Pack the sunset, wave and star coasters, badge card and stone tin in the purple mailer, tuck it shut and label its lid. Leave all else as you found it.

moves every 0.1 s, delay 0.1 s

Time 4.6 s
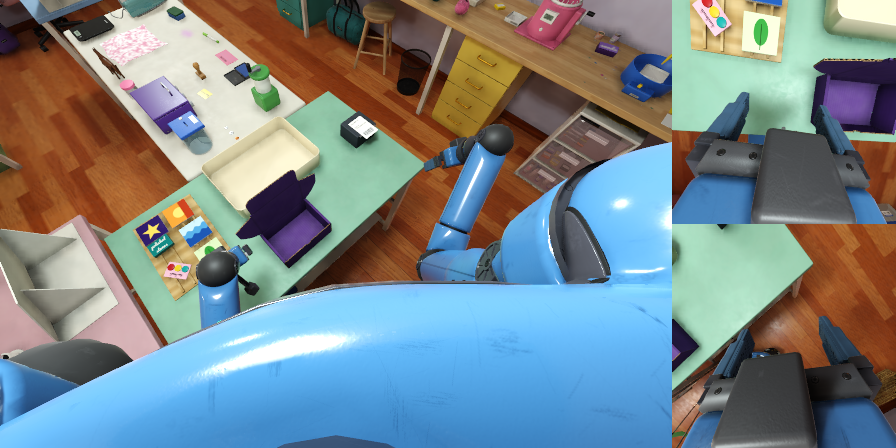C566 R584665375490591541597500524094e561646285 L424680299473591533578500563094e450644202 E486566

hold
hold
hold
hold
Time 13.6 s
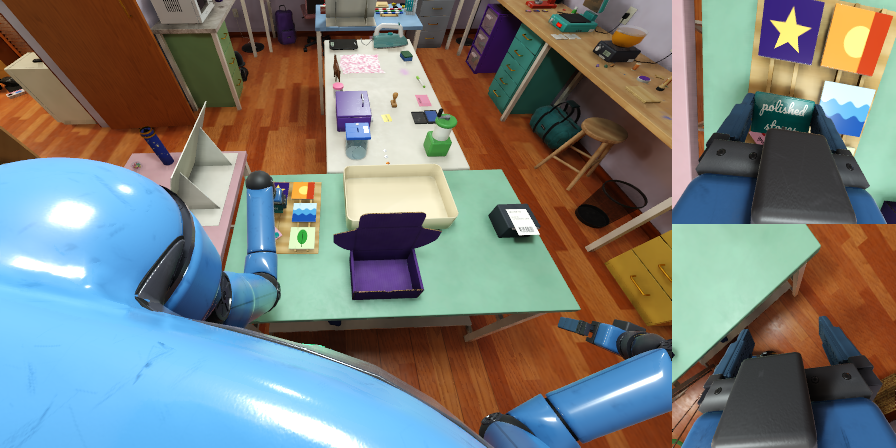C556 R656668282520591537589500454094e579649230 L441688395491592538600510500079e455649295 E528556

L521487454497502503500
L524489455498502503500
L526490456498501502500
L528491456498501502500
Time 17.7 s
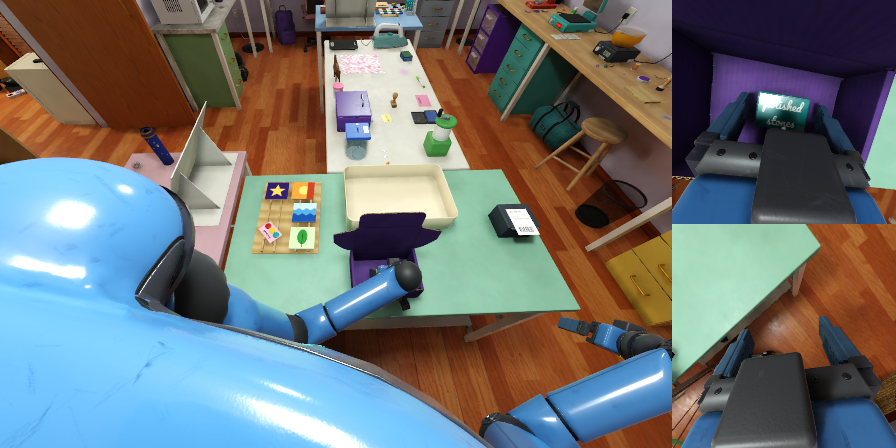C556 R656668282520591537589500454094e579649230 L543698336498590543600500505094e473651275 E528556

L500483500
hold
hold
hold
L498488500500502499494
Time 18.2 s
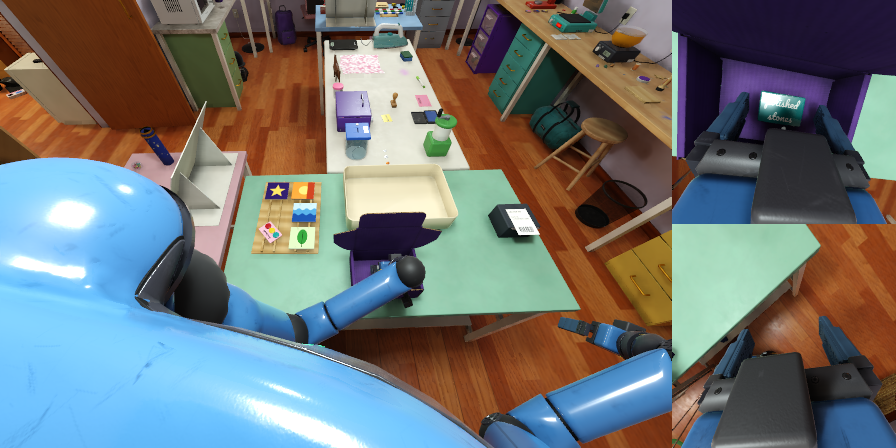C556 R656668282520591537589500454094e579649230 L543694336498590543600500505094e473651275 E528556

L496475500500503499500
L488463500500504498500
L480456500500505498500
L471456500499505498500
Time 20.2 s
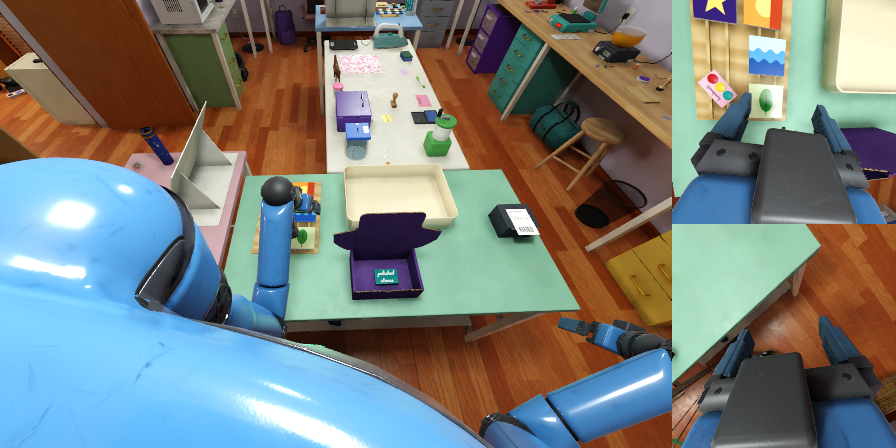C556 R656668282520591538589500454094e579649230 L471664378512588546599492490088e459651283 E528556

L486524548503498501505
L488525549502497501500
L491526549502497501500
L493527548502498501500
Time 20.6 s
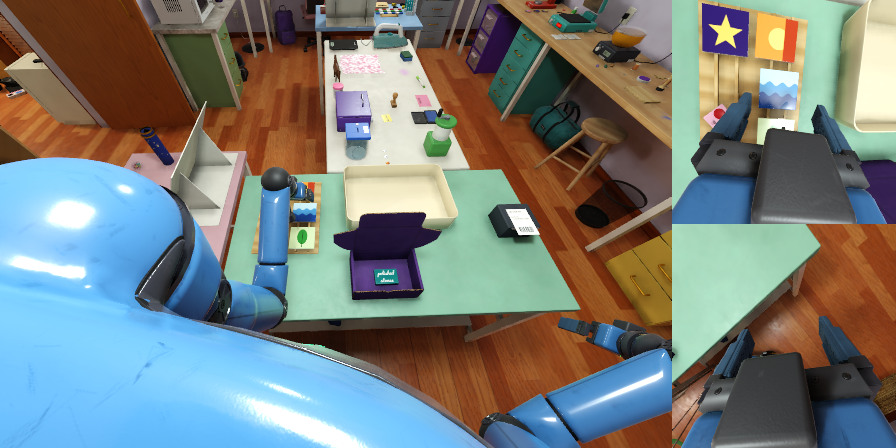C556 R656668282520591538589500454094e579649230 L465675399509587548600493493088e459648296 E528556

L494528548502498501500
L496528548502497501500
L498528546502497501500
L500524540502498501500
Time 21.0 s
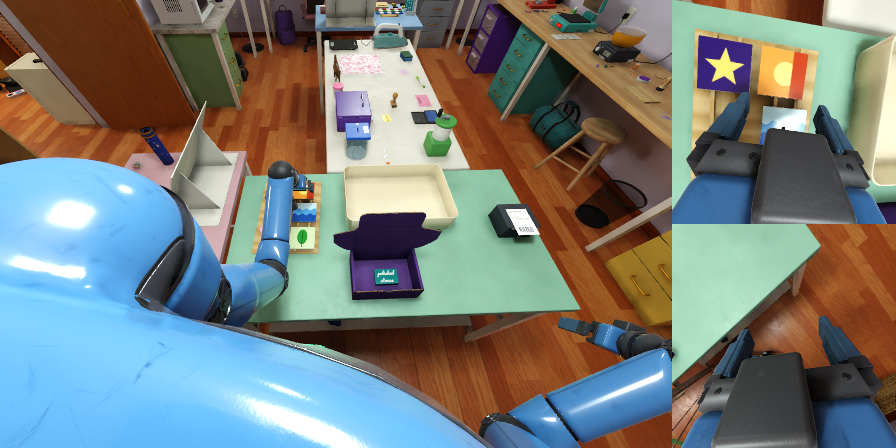C556 R656668282520591537589500454094e579649230 L463687420507586550600495496093e459641312 E528556

L501520533502498500500
L501515525
L501510517501499501500
L501505509
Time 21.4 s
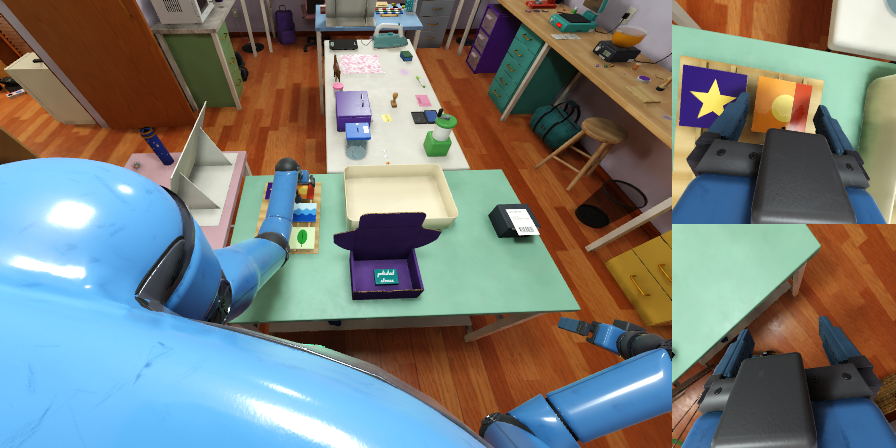C556 R656668282520591537589500454094e579649229 L463695433505585552600495498093e459633324 E528556

hold
hold
hold
L500502499498500500473
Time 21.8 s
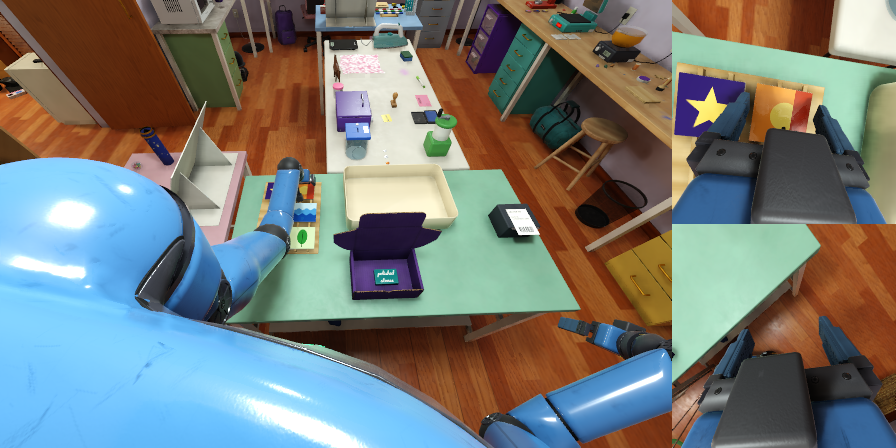C556 R656668282520591537589500454094e579649230 L463696434504585553600496498093e459633325 E528556

L501503499496499501500
L501503499495499502500
L501503499495499502500
L501504499494499502500
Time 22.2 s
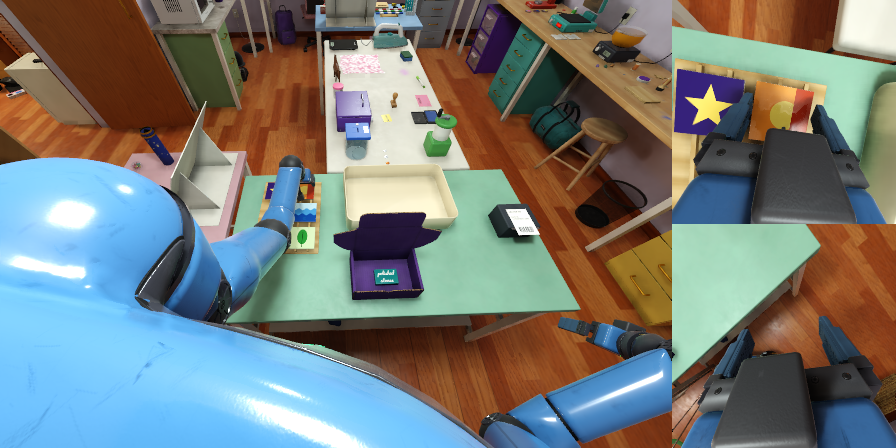C556 R656668282520591537589500454094e579649229 L464698434502588547600498500071e460630328 E528556

L502504500495499502500
L501507499497500501500
L500510499
L499508500
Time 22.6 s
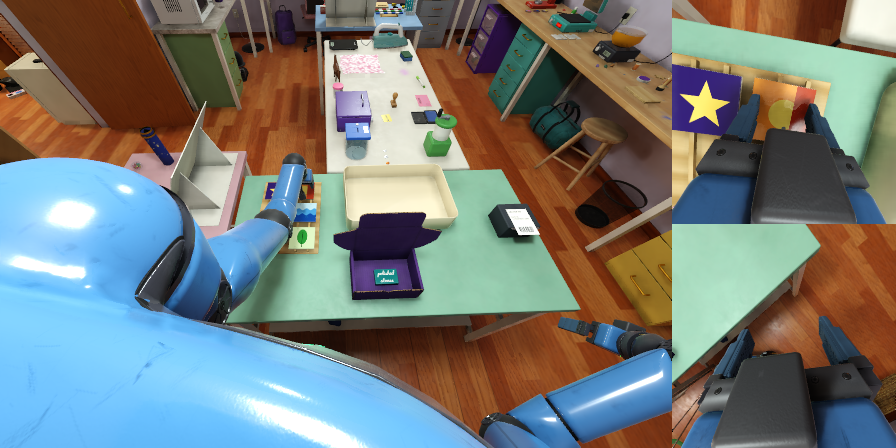C556 R656668282520591537589500454094e579649229 L464701434500591542600500500066e461626332 E528556

L500505500
L504502500
L508502499
L510502499
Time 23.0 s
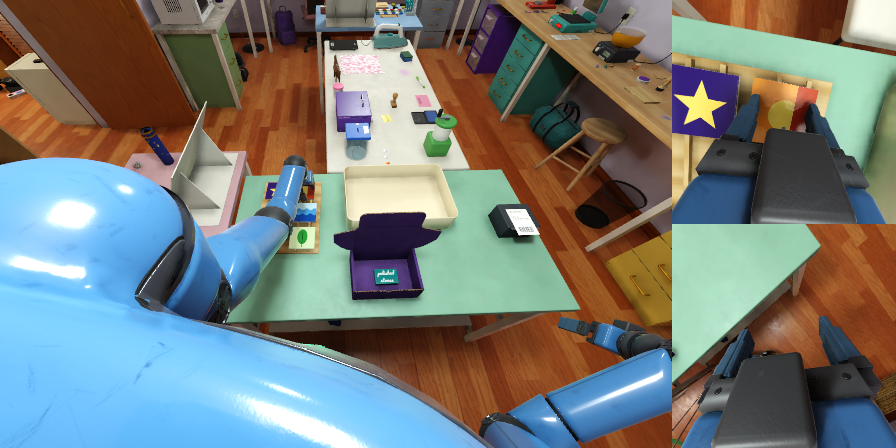C556 R656668282520591538589500454094e579649230 L466702434500591542600500500066e462625333 E528556

L509502499
L506499499
L502495499500500500527
L499491501503500499500
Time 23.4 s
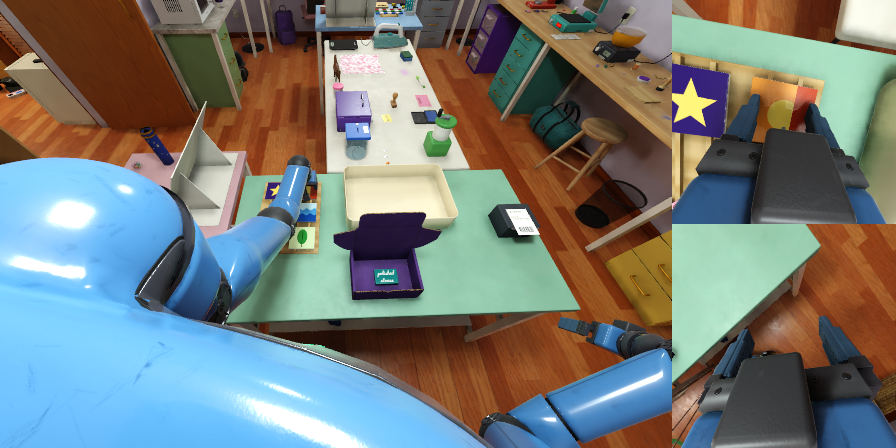C556 R656668282520591537589500454094e579649230 L468701434500591542600500500066e463626333 E528556

L497490502507500498500
L496490502508500497500
L496490501507500497500
L497494501505500498500
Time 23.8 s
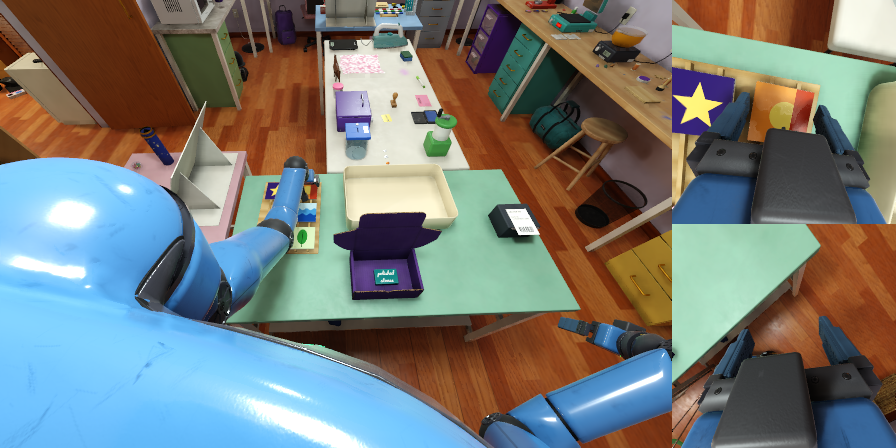C556 R656668282520591537589500454094e579649230 L467697435503586550600497500093e462631327 E528556

L499499500
hold
hold
L500510500
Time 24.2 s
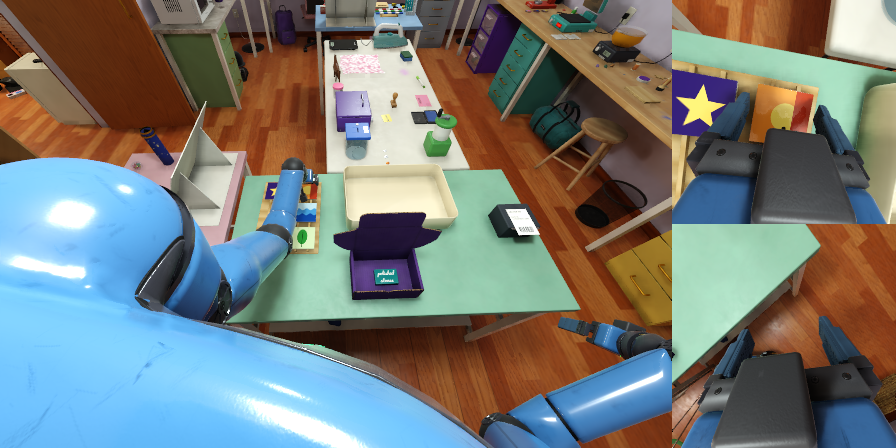C556 R656668282520591537589500454094e579649229 L466696435504585553600496500093e461633325 E528556

L500519500
L500518500500501500500
L500513500
L499509499
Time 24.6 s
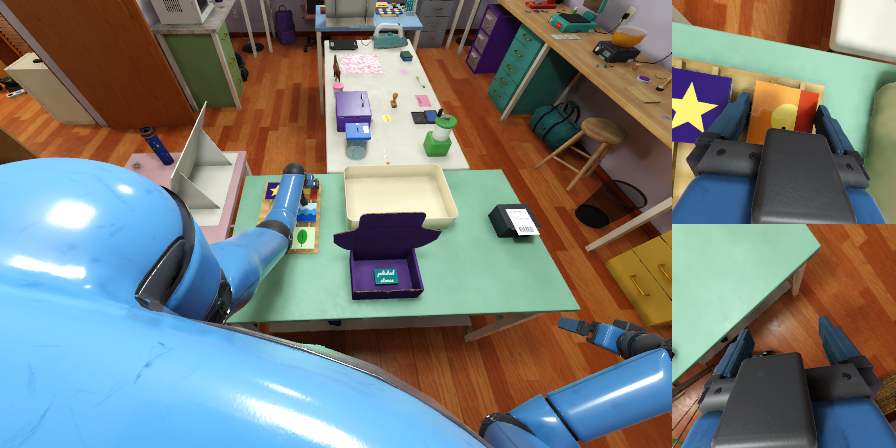C556 R656668282520591537589500454094e579649230 L466703435504585553600495499094e461631327 E528556

L499506499
L500505499
L501505499
L503505499
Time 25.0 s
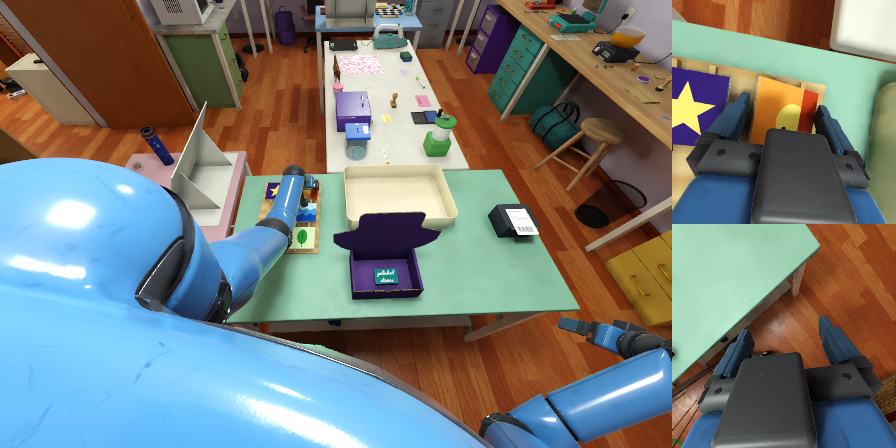C556 R656668282520591538589500454094e579649230 L467704435505584554600495499093e461630328 E528556

L505505499
L506505499
L507504499
L506502500
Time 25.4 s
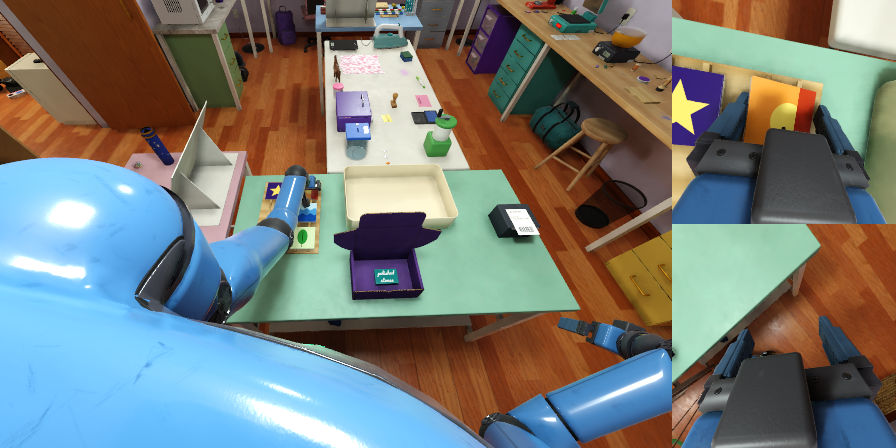C556 R656668282520591538589500454094e579649230 L469705435504585553600495499094e462630328 E528556

L506502500
hold
L502501500500500500490
hold
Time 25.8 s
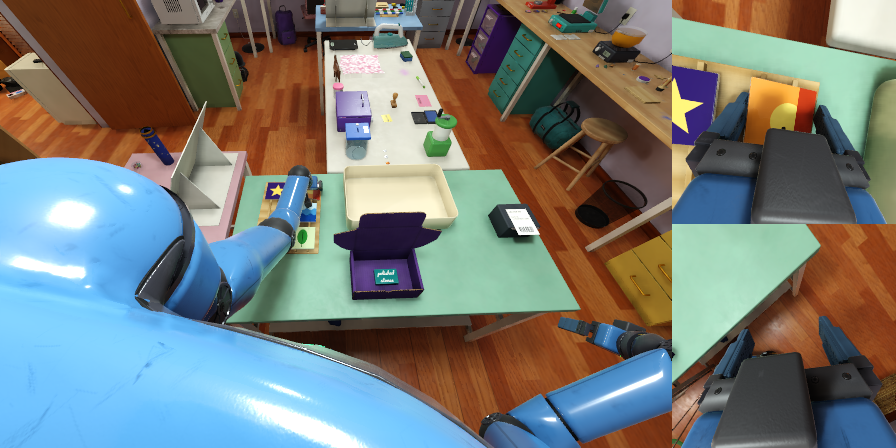C556 R656668282520591538589500454094e579649230 L470705435503585553600497500094e463630328 E528556

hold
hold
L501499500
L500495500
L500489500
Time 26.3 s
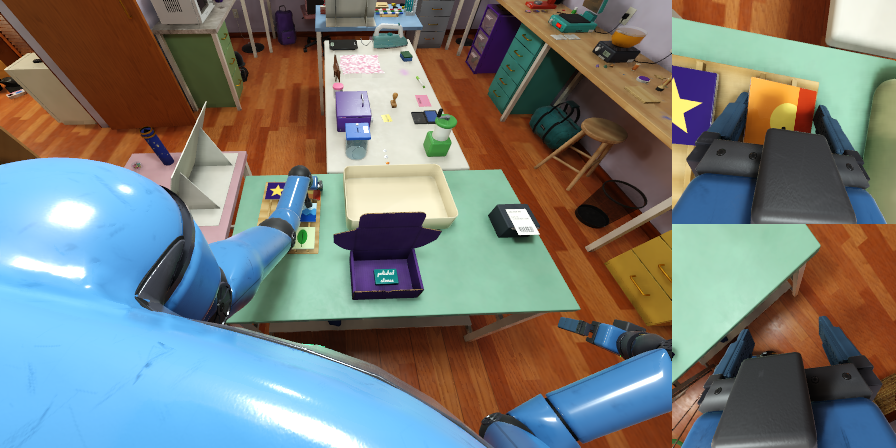C556 R656668282520591537589500454094e579649230 L470705434503585553600496500093e463631327 E528556

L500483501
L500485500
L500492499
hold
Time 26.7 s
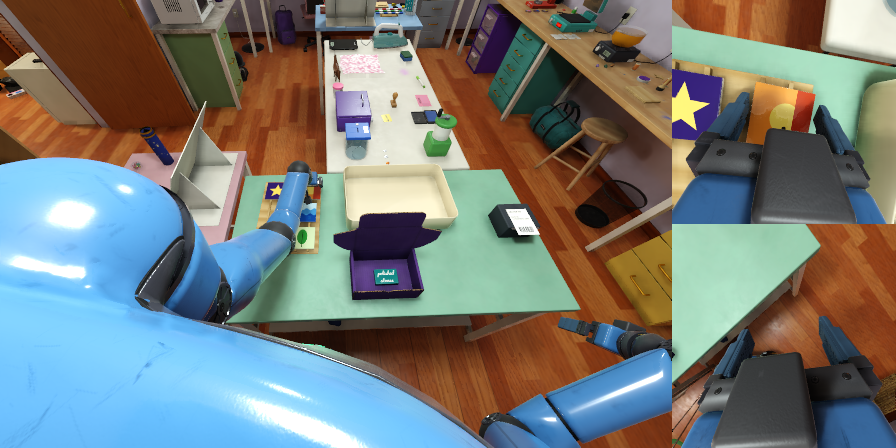C556 R656668282520591537589500454094e579649230 L470699435503585553600496500094e463632326 E528556

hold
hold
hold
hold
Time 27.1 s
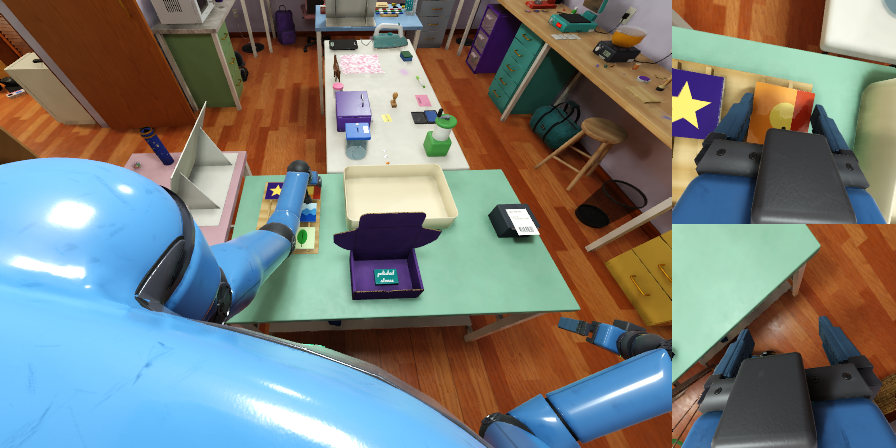C556 R656668282520591537589500454094e579649229 L470699434503585553600496500084e463632325 E528556

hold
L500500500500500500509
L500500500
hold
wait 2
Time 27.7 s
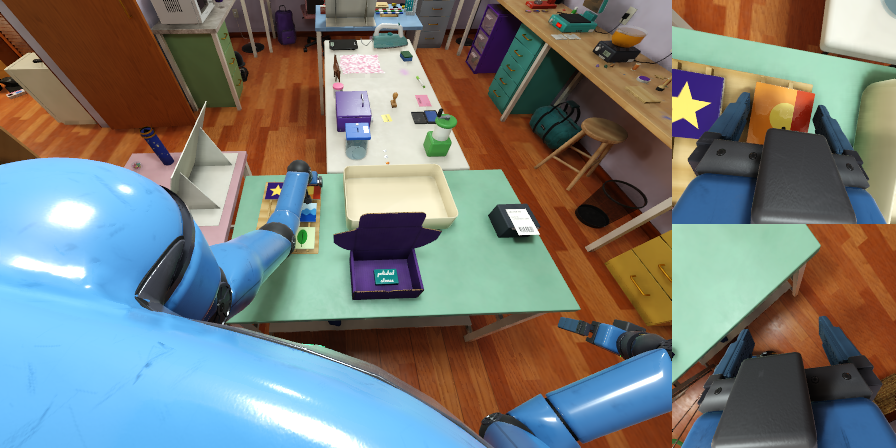C556 R656668282520591537589500454094e579649229 L470699435503585553600496500093e463632325 E528556

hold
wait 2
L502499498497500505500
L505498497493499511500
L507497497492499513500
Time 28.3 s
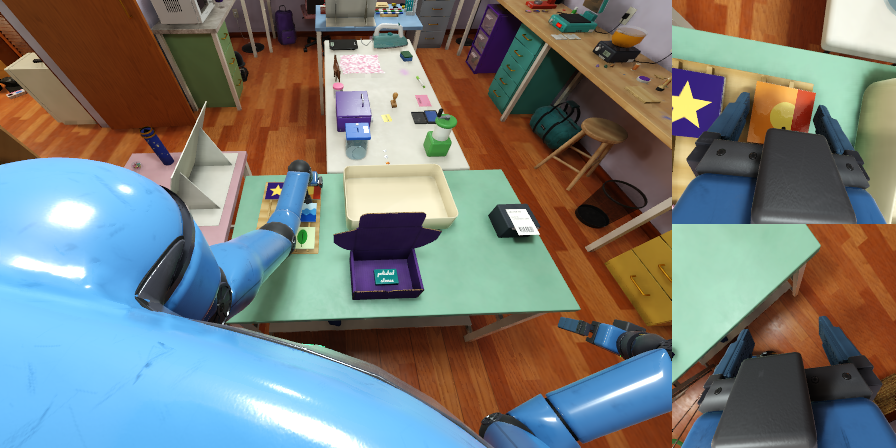C556 R656668282520591537589500454094e579649230 L471699434499586550600501500093e465630328 E528556

L506498497492499512500
L503503498495499508500
L501508499
L500509499
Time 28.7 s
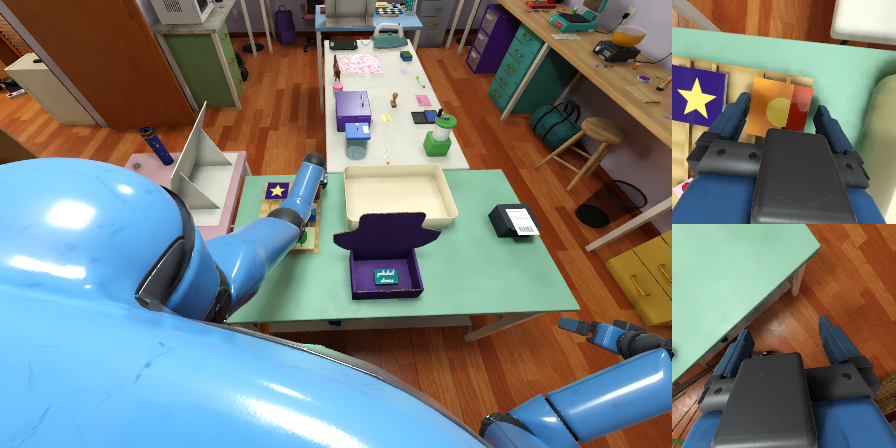C556 R656668282520591537589500454094e578649229 L473699433485590542599516501093e469625333 E528556

L499506500
L494503500
L490500500
L488500499
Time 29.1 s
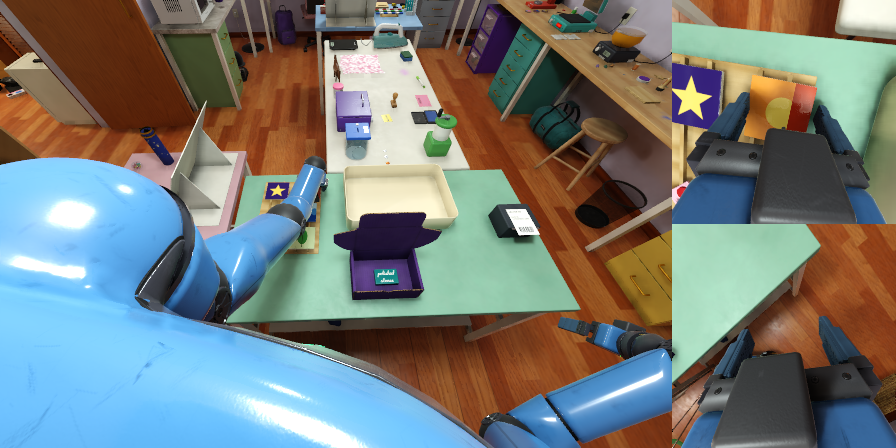C556 R656668282520591537589500454094e579649230 L471702433485590542599516501093e468624333 E528556

L488499500
L493496500
L499493500501500499500
L500492501503500494500
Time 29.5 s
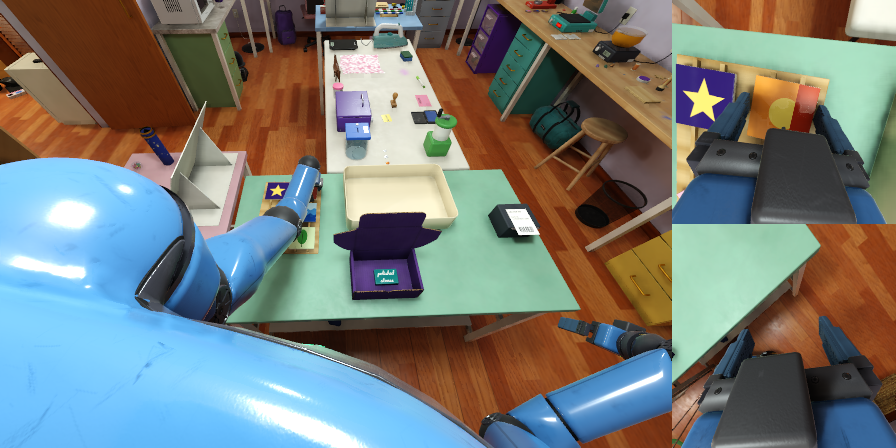C556 R656668282520591537589500454094e579649229 L468701433486589542599516501093e467626332 E528556

L497492503506500489500
L495492503508501487500
L496492503508501488500
L497495502505500493500
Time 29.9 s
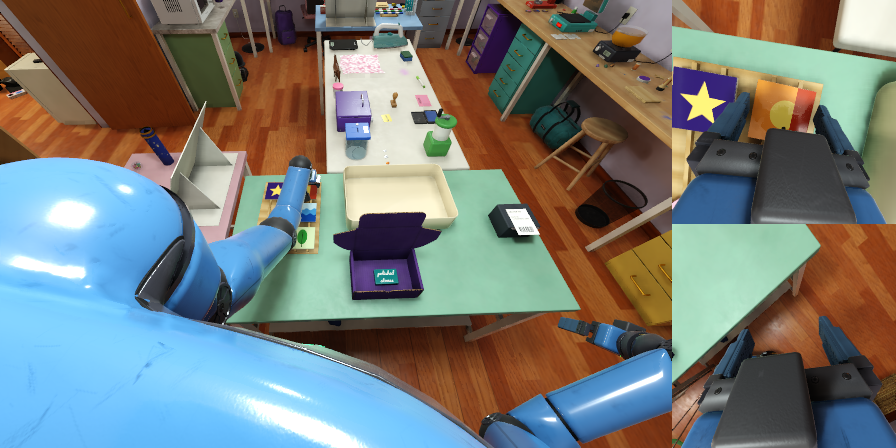C556 R656668282520591537589500454094e579649230 L466697434500586550600500501093e461632325 E528556

hold
hold
hold
L500510500500502500500
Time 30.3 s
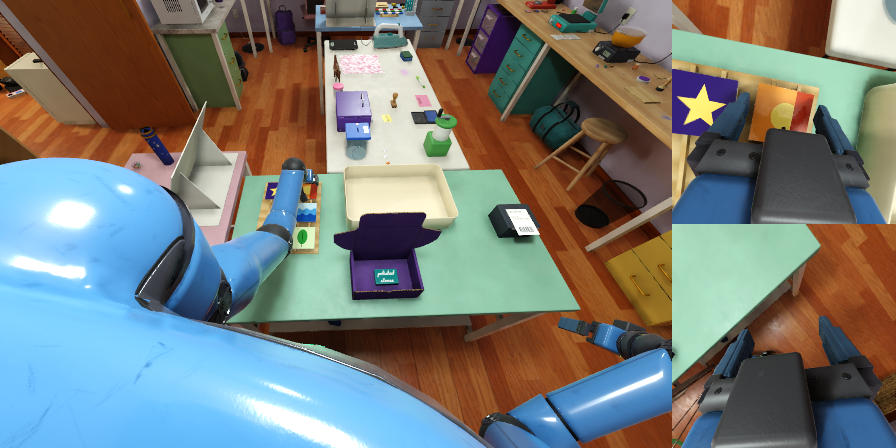C556 R656668282520591537589500454094e579649229 L466696435503585553600496501093e461633325 E528556

L500519500500503499500
L499518500
L500512500
L500509500
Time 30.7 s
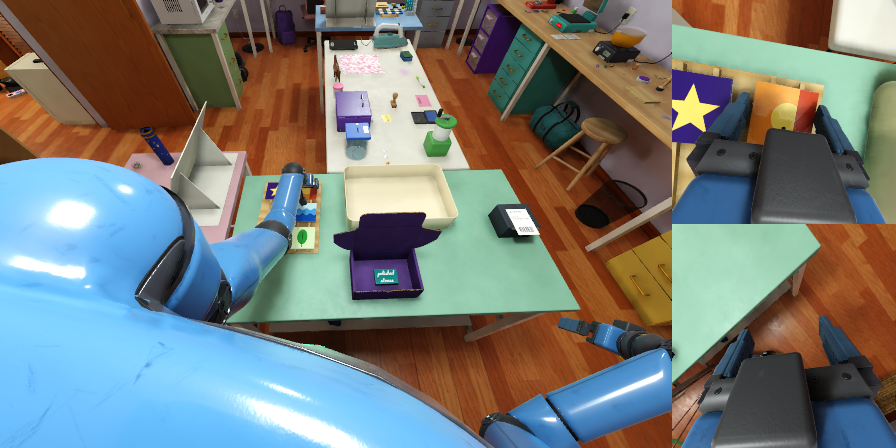C556 R656668282520591537589500454094e579649230 L466703435505585553600495498094e461631327 E528556

L500506500
L500505499
L501505499
L503505499
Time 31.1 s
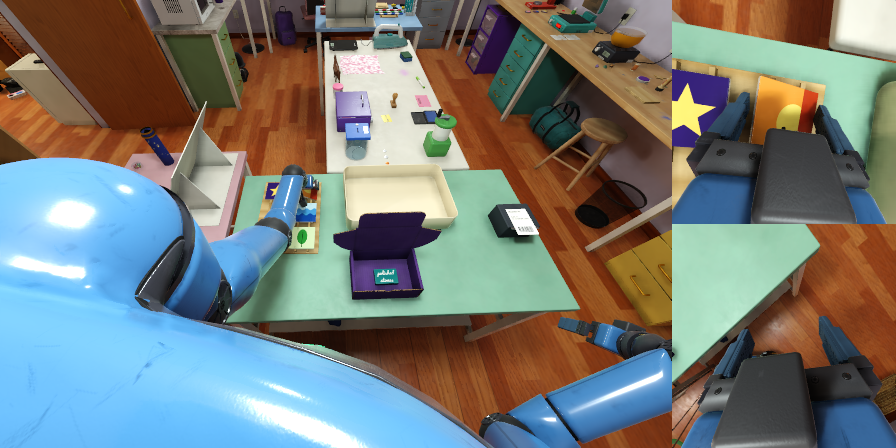C556 R656668282520591538589500454094e578649230 L466704436506584554600494498093e460630328 E528556

L505505499
L506504499
L506504499
L506502500
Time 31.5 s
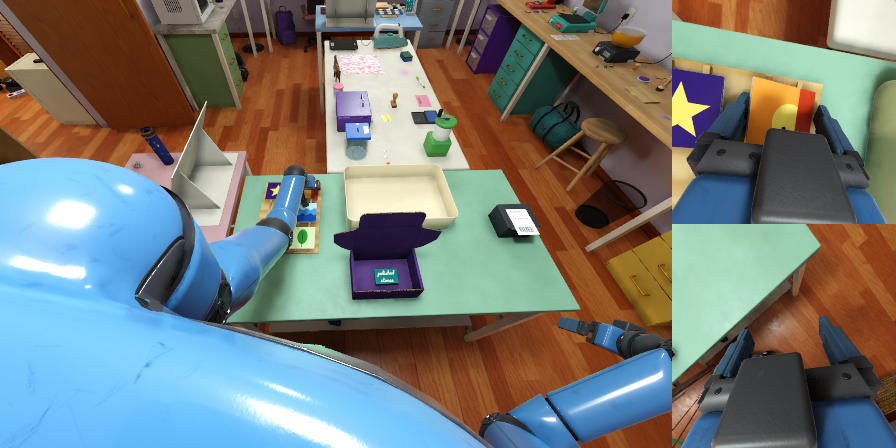C556 R656668282520591538589500454094e579649230 L468704435505585553600495498094e462630328 E528556

L506502500
L504502500500501500500
hold
hold
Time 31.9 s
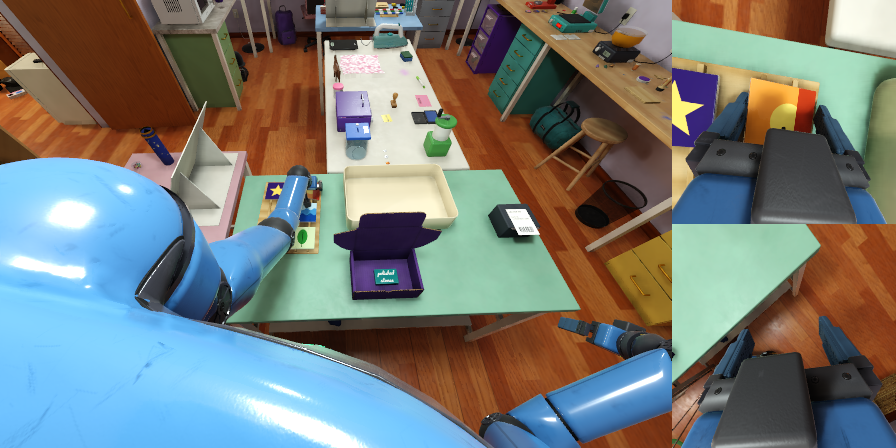C556 R656668282520591538589500454094e579649230 L470705435504584553600496498094e462630328 E528556

L501501500499500499490
hold
hold
hold
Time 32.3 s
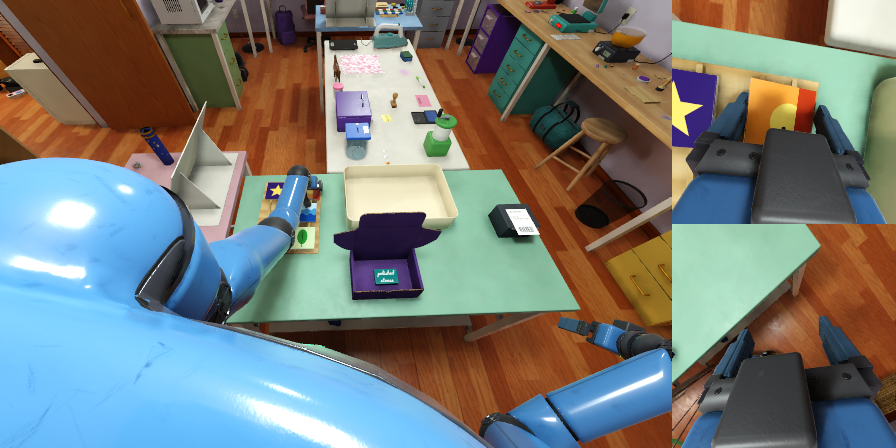C556 R656668282520591538589500454094e579649230 L470705435505585553600496498093e462630328 E528556

hold
L501498499
L501493499
L500485501
L500482501
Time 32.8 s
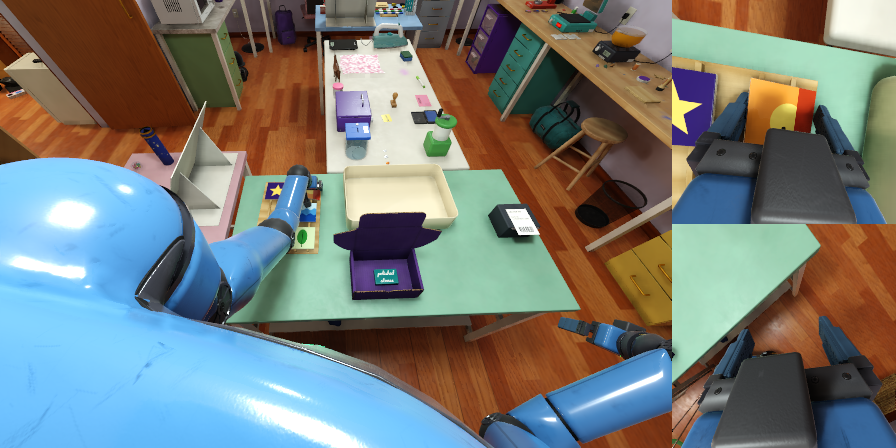C556 R656668282520591537589500454094e579649229 L470703434505585552600495498093e462631326 E528556

L500488499
hold
L500499500
hold
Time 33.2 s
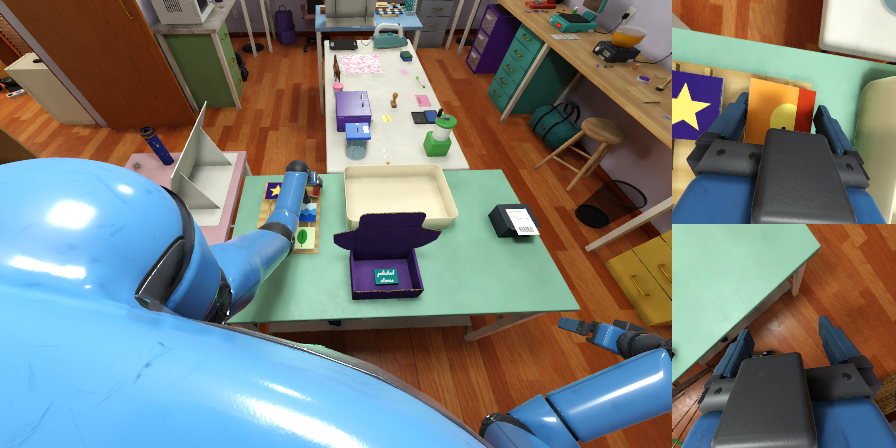C556 R656668282520591538589500454094e579649230 L470699435505585553600495498093e462632326 E528556

hold
hold
L494487485496500505500
L489477468491500509500
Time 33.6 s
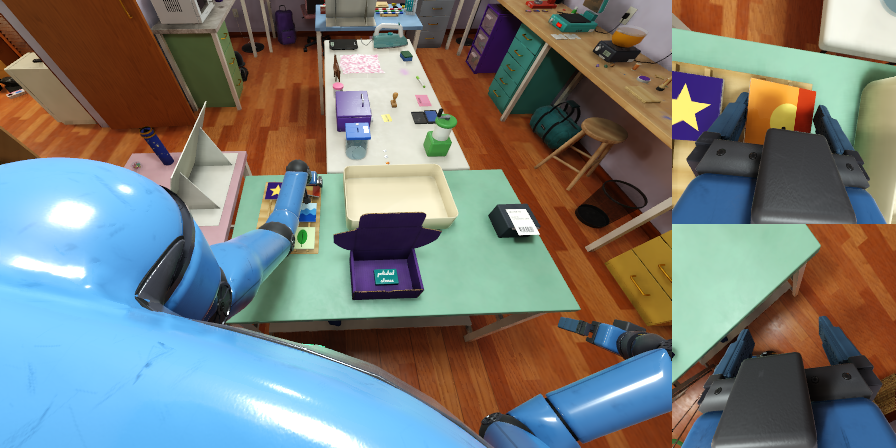C556 R656668282520591537589500454094e579649229 L470698434504585552600496498093e462633323 E528556

L488477456491500509500
L488481450492500508500
L489485447493499506500
L492487447494499505500
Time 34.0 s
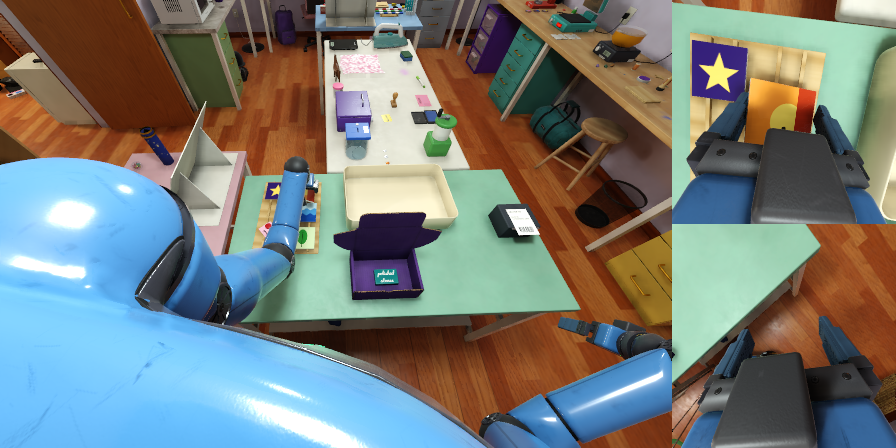C556 R656668282520591537589500454094e579649230 L465689415493591541600509497093e462643309 E528556

L494489446495500505500
L496489446495500504500
L499490446495500503500
L502490445496500503500
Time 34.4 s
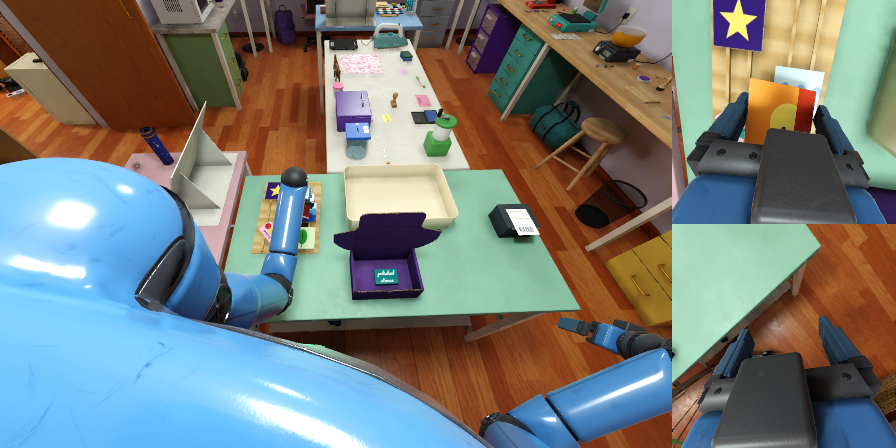C556 R656668282520591537589500454094e579649229 L463683391488593535599514497093e461649292 E528556

L505491446497499503500
L509492447497499502500
L514493448497499501500
L519493449
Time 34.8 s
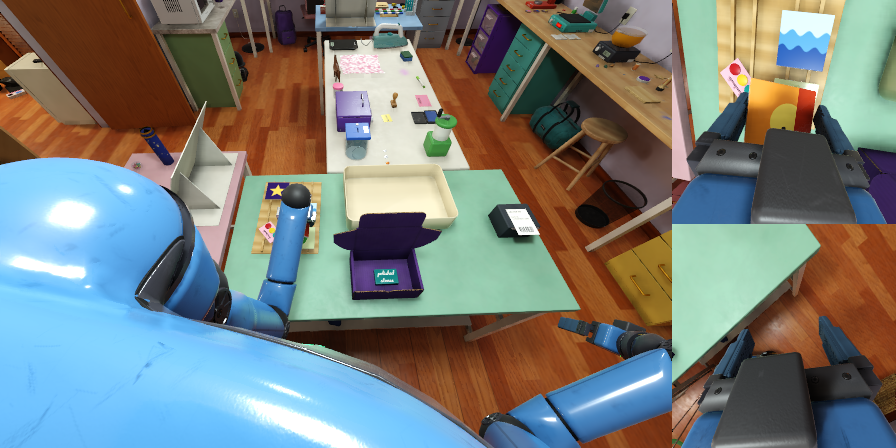C556 R656668282520591537589500454094e579649230 L466680368484594531598518497093e460652275 E528556

L524494451498500500500
L529495454
L535496459499499499500
L540498464500499497500
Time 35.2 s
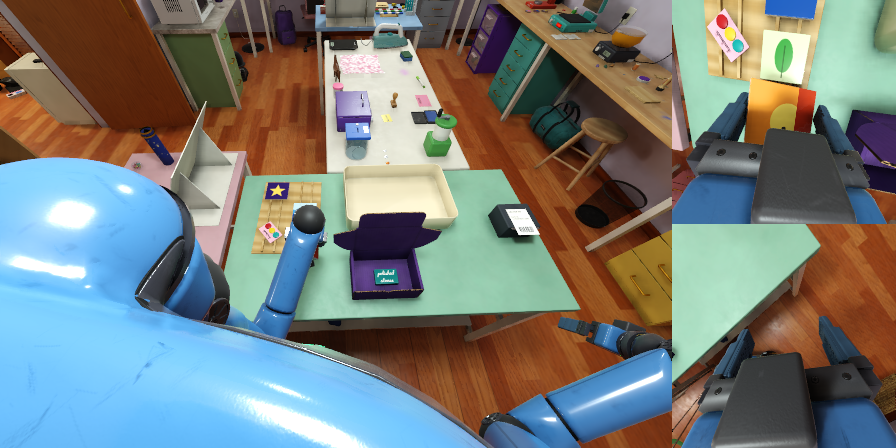C556 R656668282520591537589500454094e579649230 L478677348484594530598518497093e456653263 E528556

L545500470501499496500
L548501476501499496500
L551503482502499495500
L553506487503499494500
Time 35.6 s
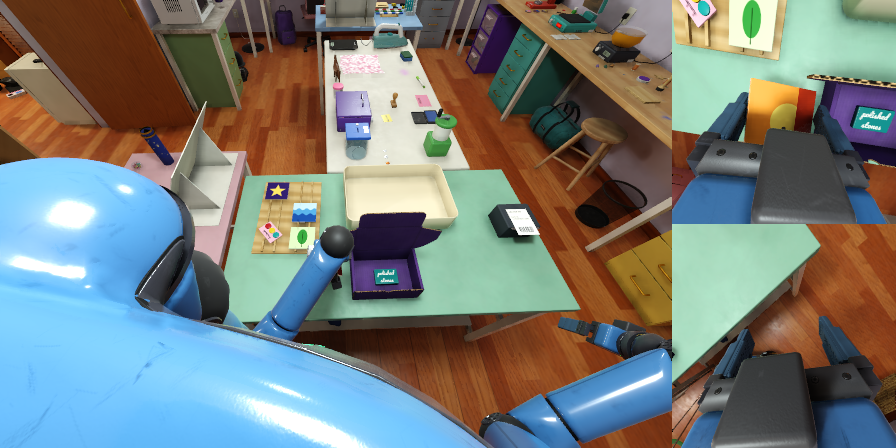C556 R656668282520591537589500454094e579649230 L498677336487594532599514499093e455653265 E528556

L555508492504499493500
L555510497505499492500
L554514501506498490500
L551518505507498489500
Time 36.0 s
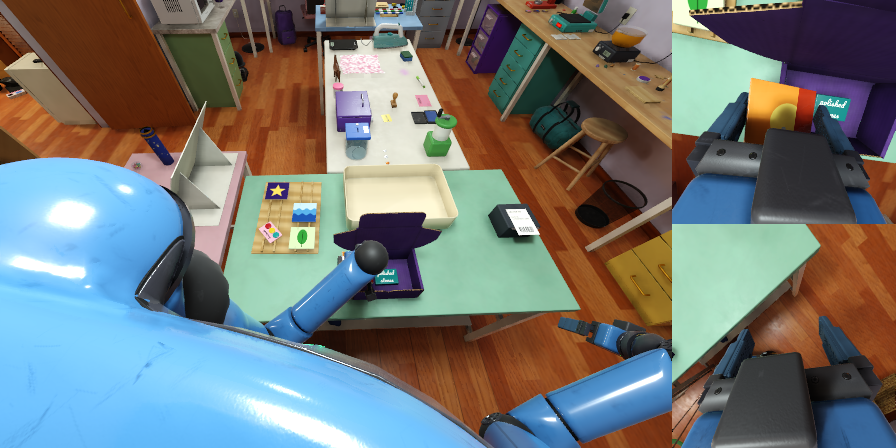C556 R656668282520591537589500454094e579649230 L521681334496592538600504502093e461653270 E528556

L546523508509499488500
L538526508510499487500
L524524506508498488500
L512520503506499491500
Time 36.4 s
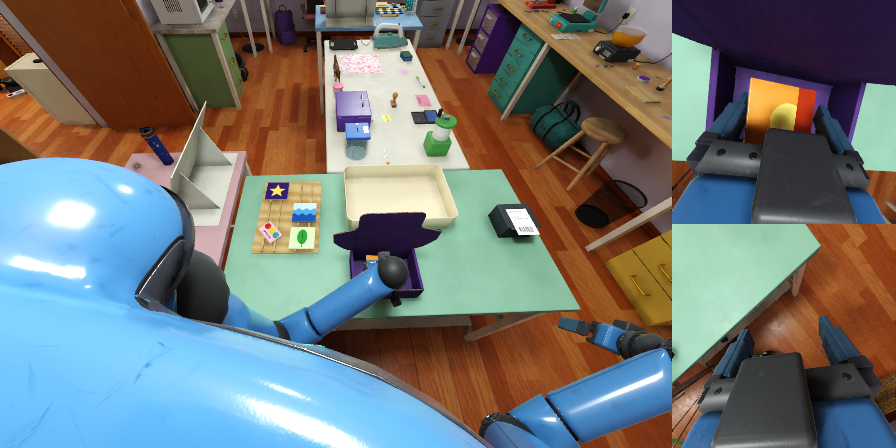C556 R656668282520591537589500454094e578649229 L539691337510586550599486505093e463653270 E528556

L506518501504500495500
L504517500
L503515500500500499500
L503512500
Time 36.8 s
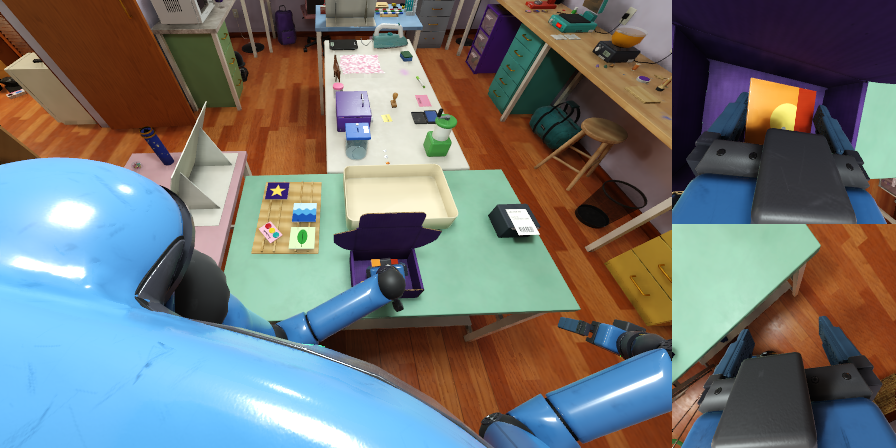C556 R656668282520591537589500454094e579649230 L542699338515583554598480504093e463653270 E528556

L502508499
L501504499500500500510
L500502500
L500500500
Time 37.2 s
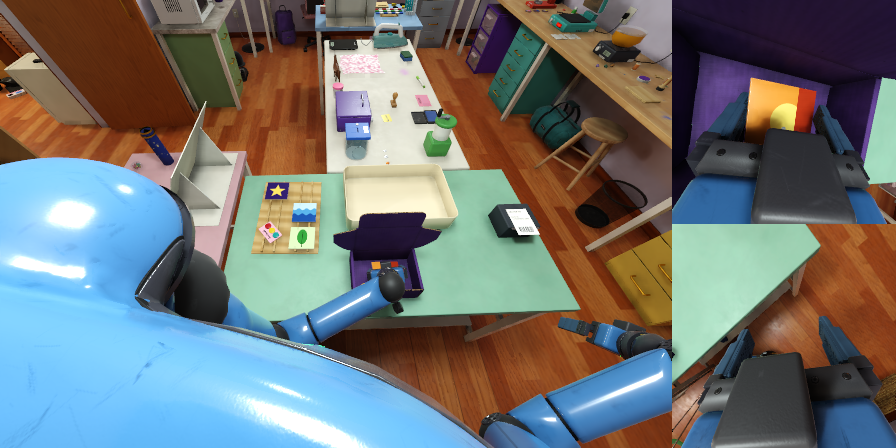C556 R656668282520591537589500454094e579649230 L543703338515583554598479505093e463653270 E528556

L499496500
L498492500
L496487500
L495482500
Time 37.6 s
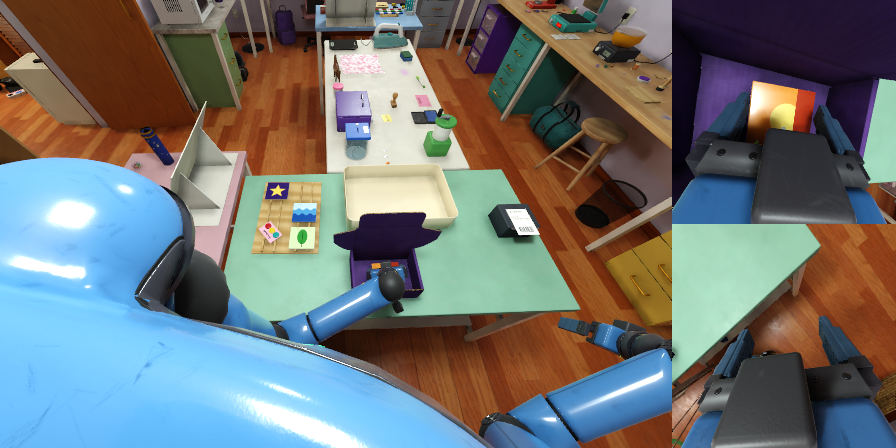C556 R656668282520591537589500454094e578649230 L543700338515583554598479505094e462653270 E528556

L494477499
L494475499
L496484500
hold
